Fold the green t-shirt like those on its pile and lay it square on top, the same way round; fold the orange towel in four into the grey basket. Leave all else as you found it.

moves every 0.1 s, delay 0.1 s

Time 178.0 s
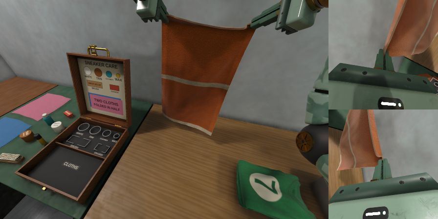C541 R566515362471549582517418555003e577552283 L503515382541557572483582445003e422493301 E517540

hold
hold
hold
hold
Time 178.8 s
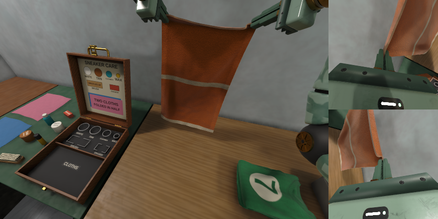C541 R566515362471549582517418555003e577552283 L503515382541557572483582445003e422493301 E517540

hold
hold
hold
hold
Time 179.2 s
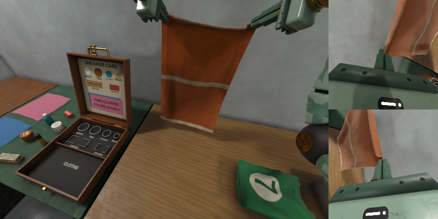C541 R566515362471549582517418555003e577552283 L503515382541557572483582445003e422493301 E517540

hold
hold
hold
hold
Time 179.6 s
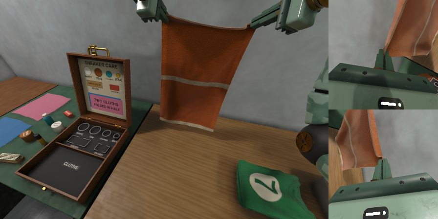C541 R566515362471549582517418555003e577552283 L503515382541557572483582445003e422493301 E517540

hold
hold
R500504498499500501500 L500504499
R499510496 L499510497499500500500
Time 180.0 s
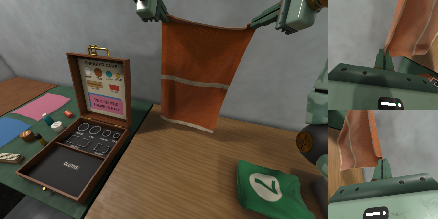C541 R566515362470549582517419555003e577553283 L503516382541557572483582445003e422493301 E517540

R499516494498500501500 L497516495498500501500
R499519492497500501500 L497519493497500501500
R498521490496500501500 L496521490496500501500
R497522488496500501500 L495522488496500501500
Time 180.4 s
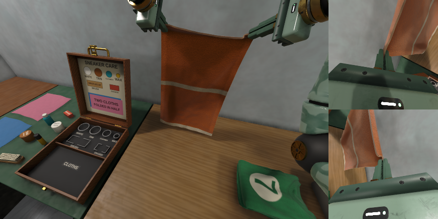C541 R565524359470552580518421558003e577560282 L502524379540560569482579442003e419495301 E517540

R497520486496500502500 L494520487496500502500
R496517484496500502500e498515496 L493518485496500502500e490508501
R495515482495500501500e499513496 L494515482495500502500e488507500
R494514480495500501500 L493514480495500501500
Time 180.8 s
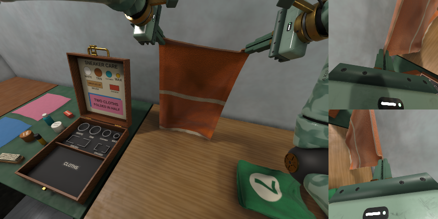C541 R563532352468556577520425563003e577567280 L499532373539565565480575437003e415497301 E517540

R494512477495500501500e515509492 L493512477495500502500
R493511475494500502500e526506489 L492511475495500502500
R493510474494500502500e532503487 L492510473495500502500e488502495
R493510474495499502500e533501486 L492511474495500502500e488506498
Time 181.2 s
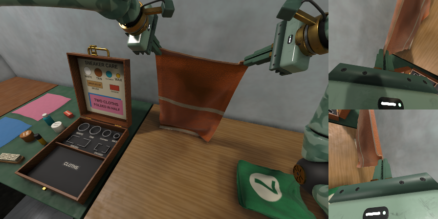C541 R560537342467560573522430568003e586571275 L496537362537570561479570432003e409498299 E517540

R492510475494499502500e528500487 L492510475494500502500e490505497
R493510475493500502500e523498489 L493510475494500502500
R493508474493500502500 L493509475494500502500
R492508473494499502500 L492509474493500502500e492502496
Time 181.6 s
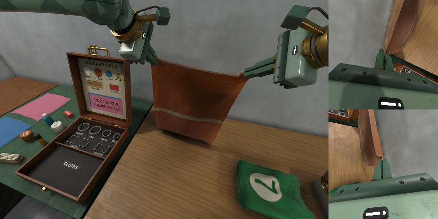C541 R557542331465565567524437574003e596571270 L493542352535576555477564426003e405499297 E517540

R492509474493499502500 L492508475493500502500e491506499
R493510476493500502500 L492509476494500502500e492505498
R493510477493500502500 L493511477493500502500
R493511478492500502500 L494512478493500503500
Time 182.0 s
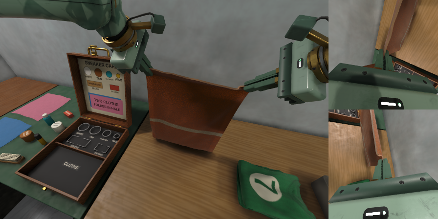C541 R553546321463570561525444579003e604570265 L489546341533582547476556421003e401501296 E517540

R494512479492500502500 L494512480493500503500
R495514480492500503500 L494514480492500502500
R494516480492500503500e508505491 L493516480492500502500
R494517480492499502500e506506491 L493518481492500503500
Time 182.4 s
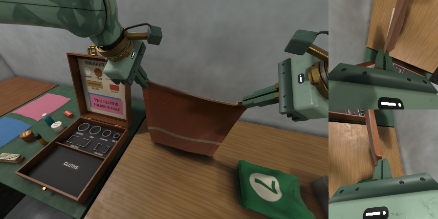C541 R551552312461575553527455585003e609570261 L487553333530587538474546415003e400502295 E517540

R494518481492499502500e506507490 L494519482492500503500
R495519483492500502500 L495520483493500502500
R495521483492500502500 L495521483493500502500
R495522484493500502500 L495522484492500503500
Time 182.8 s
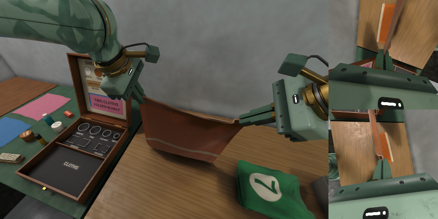C541 R548561305458579544528465590003e611574257 L484562325527592528472536411003e399504296 E517540

R496521486493500502500 L496522485492500503500
R497520488494500502500e500513491 L497519488494500502500
R498516490495500502500e499512492 L497515491495500501500
R498511493496500501500e499508495 L497511494496500501500
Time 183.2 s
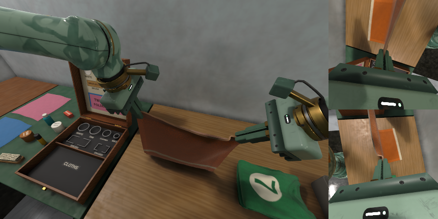C541 R547570299455582537529474592003e611579252 L483570320524595519472526408003e399506297 E517540

R499505496 L498506496
hold
hold
L500499500
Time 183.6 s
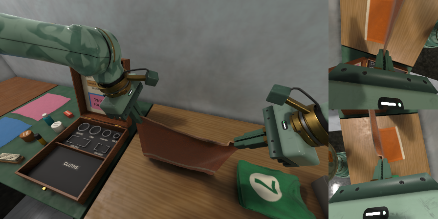C541 R547571299455582536529476593003e611580252 L482572319524595518471524407003e399506298 E517540

hold
hold
hold
hold
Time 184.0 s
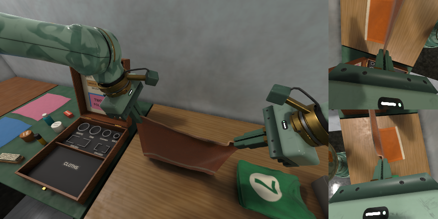C541 R547571299455582536529476593003e611580252 L483572319524595518471524407003e399506298 E517540

hold
hold
hold
hold
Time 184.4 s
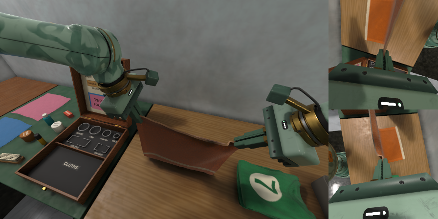C541 R547571299455582536529476593003e611580252 L483572319524595518471524407003e399506298 E517540

R499504498498500500500 L499503498499500501500
R498509496497500501500 L498508496498500501500
R497514494496500501500 L496514493497500501500
R496518492496500501500 L495518491495500501500
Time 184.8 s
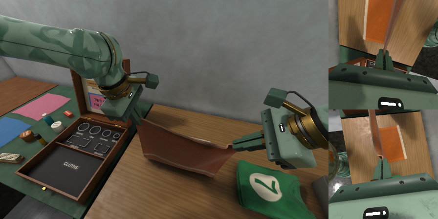C541 R546575297454583533529479593003e611582250 L482575318523596515471522407003e399508299 E517540

R495521491495500501500 L494521490494500502500
R495524490494499502500e493518488 L494523491494500503500
R495525491493499502500e492519488 L494524491494500502500
R495525491493500502500e493518487 L494525490494500502500e499517508
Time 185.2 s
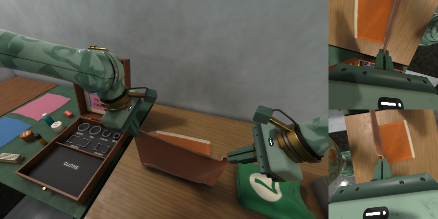C541 R544585294452584525529488595003e608590245 L479585314520598506471512405003e399512301 E517540

R495525491494500501500e493517486 L494525491495500502500e500518508
R495525491495500501500e492517486 L495525492495500502500
R496523492495500501500e492515486 L495523493495500502500
R497520494496500501500e493513488 L496520494495500502500e500515506
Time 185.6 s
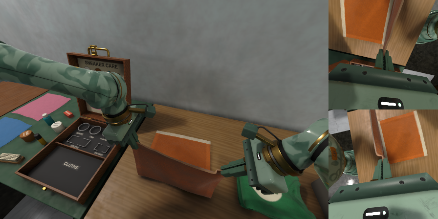C541 R542596290450585518529497596003e605597239 L477596310517598499470504405003e399519305 E517540

R498516496497500501500 L497515496497500501500e500517505
R498512497497500500500 L497511497498500501500e498513503
L498506498e498505501
R500501498
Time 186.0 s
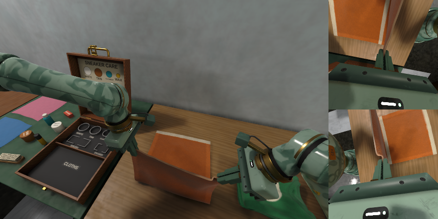C541 R541602289450585515529500596003e603600236 L476602309516599495470500405003e399524306 E517540

hold
hold
L500499500
R500500500
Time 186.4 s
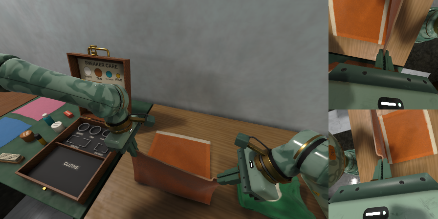C541 R541602289450585515529500596003e603600236 L476602309516599495470500405003e399524306 E517540

B502500500
B507500500
B513501499
B518501499
B520501499
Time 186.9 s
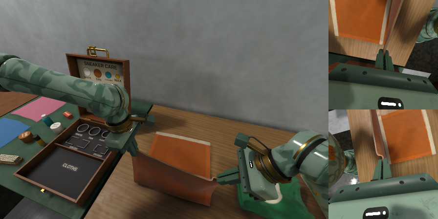C541 R541602289450585515529500596003e603601237 L476602309516599495470500405003e399524308 E517540

B519501500
B514501500
B507500500
hold
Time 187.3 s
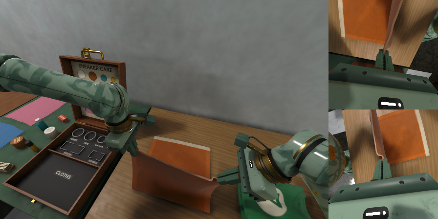C541 R541602289450585515529500596003e603600235 L476602309516599495470500405003e399524306 E517540

hold
hold
hold
hold
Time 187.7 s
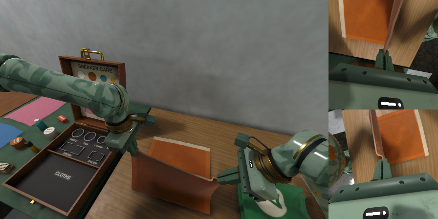C541 R541602289450585515529500596003e603600236 L476602309516599495470500405003e399524306 E517540

hold
hold
R501501503499500500500 L501502503
R502504508 L502504508499500500500
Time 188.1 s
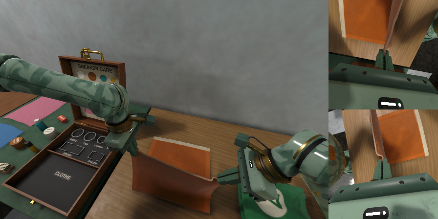C541 R541602289450585515529500596003e603600236 L476602309516599495470500405003e399524306 E517540

R503506512498500501500 L503506512497500501500
R505508516497500501500 L504508515497500501500
R506510518496500501500 L505510518497500501500
R505511520496501501500e490503508 L505511520497500501500
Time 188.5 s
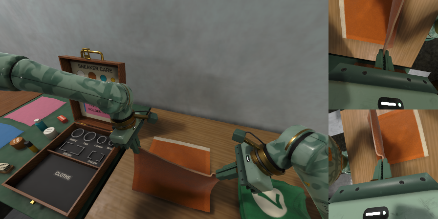C541 R542605295448585512529504596003e601601239 L478605315515599491470496405003e403526309 E517540

R505512520497501501500e488504508 L505512520496500501500
R506513519497500501500e490503508 L505512519496500501500
R506513519497500501500e490502509 L505513519497500501500
R505513519497501500500 L505514519498500501500
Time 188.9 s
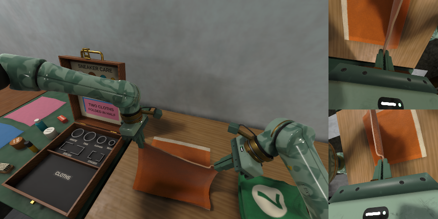C541 R545610304446584507529510595003e595602243 L480610324513598485470490405003e409530313 E517540

R505514518498501500500 L505514519498500500500
R505514518498500500500 L504514518498500500500
R505515518498500500500 L504515518498500501500
R506516517498500500500 L505516518
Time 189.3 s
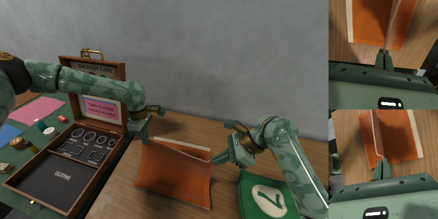C541 R547617312446584504529514595003e591602247 L483617332513597482470486406003e416535317 E517540

R505515515 L504515516499499501500
R504513513499500500500e487501508 L503513513499499501500
R503510510498501500500 L503510510499500500500
R502507507 L502507508499500500500
